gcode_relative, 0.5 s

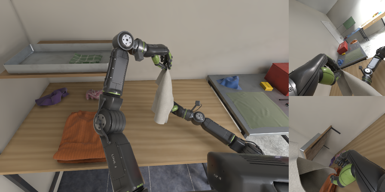R 585 91 157, -17 98 10, 98 17 -1, 39, tips 15 20 124, 21 74 125, 4 74 126, -13 74 122, -27 76 109. L 550 93 435, 12 -43 -90, -24 86 -44, 0, tips 17 -44 122, 22 -58 126, 4 -55 125, -13 -50 122, -28 -52 109. Base. Camera -46 231 777, 76 -6 -65, -6 -100 1

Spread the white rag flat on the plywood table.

T1 G91 G1 X-0.7 Y12.4 Z0.3 A0.6 B0.1 C0.0 S38.5
T2 G91 G1 X0.0 Y0.4 Z0.0 A0.0 B0.0 C0.0 S0.4
